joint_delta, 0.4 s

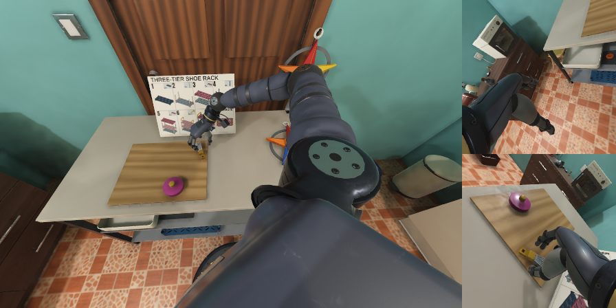R joints 85 66 -110 88 -54 43 113, 513 -332 72, -1 0 -100, 41 91 0, 47, tips 15 15 124, 24 78 125, 6 77 125, -10 40 66, -22 39 59. L joints -26 43 43 144 57 -91 15, 334 382 189, 0 0 -100, -100 0 0, 96, tips 15 12 123, 21 -106 124, 4 -106 125, -13 -107 122, -28 -104 102. Torso joints 681. Base. Head -49 52. Camera 99 -57 625, 40 -46 -79, -76 -65 0

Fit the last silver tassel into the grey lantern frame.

R483478499490499465517501t500500500i500499500m500500500r500500500l501501499 L500500500499500500499500 B500500500
